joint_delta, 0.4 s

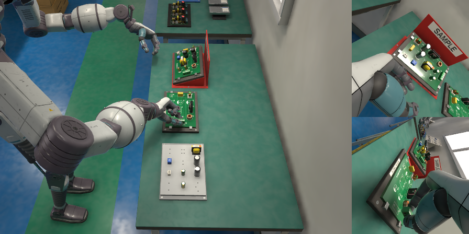R joints 83 42 -114 106 -16 -25 38, 655 -36 70, 71 1 -70, 5 100 6, 1, tips 21 43 153, 24 72 155, 9 56 79. L joints -10 30 24 107 76 -58 43, 492 427 101, 27 -87 -41, -78 -45 44, 30, tips 22 -33 153, 30 -83 154, 6 -83 154. Torso joints 546. Base. Camera 669 -1013 1122, -2 69 -73, 100 4 1

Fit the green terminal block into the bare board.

R478486515464473559494499t501509498i501490497m500500500 L500500500500500500500501t500501500i500500500m500500500 B500500500
